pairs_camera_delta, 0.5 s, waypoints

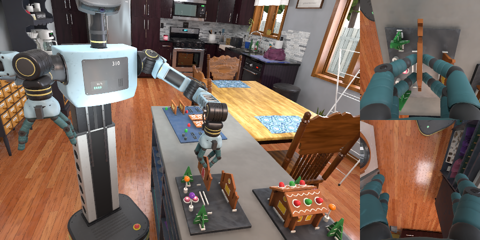R -385 58 651, -8 90 43, 93 -9 35, 112, tips 19 -66 131, 19 66 131, -19 66 131, -19 -66 131. L 104 164 880, -10 87 48, 97 -1 23, 2, tips 19 9 130, 19 -10 130, -19 -10 131, -19 9 131. Base. Camera 653, 8 -90 -43

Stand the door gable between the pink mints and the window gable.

R: position x=-1 y=+1 z=+0 rotation rx=+0.1 ry=+0.0 rz=-0.1 index index_x=+0 index_y=+0 index_z=+0 middle middle_x=+0 middle_y=+0 middle_z=+0 ring ring_x=+0 ring_y=+0 ring_z=+0 | L: position x=-5 y=+49 z=-68 rotation rx=-0.3 ry=+0.9 rz=-0.3 grip=-2 thumb thumb_x=+0 thumb_y=-13 thumb_z=-6 index index_x=+0 index_y=+21 index_z=-11 middle middle_x=+0 middle_y=+22 middle_z=-12 ring ring_x=+0 ring_y=-22 ring_z=-12 | base forward=+0 left=+0 turn_left=+0.0
